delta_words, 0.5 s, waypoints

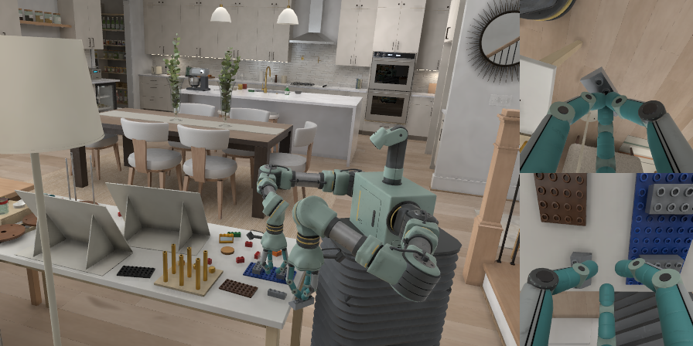R 82 755 1286, 0 100 0, 73 0 68, 23, tips 0 -19 147, 17 10 147, -17 10 147. L 147 623 939, 0 100 0, 51 0 -86, 0, tips 0 7 147, 6 -5 147, -6 -5 147. Base. Camera 833, 1 29 96, 100 -5 0

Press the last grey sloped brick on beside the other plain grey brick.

R right 21 down 13 near 52 ccw 26 open 1t500500500i500500500m500499500 L right 0t500490495i488508492m511507493 B500500500
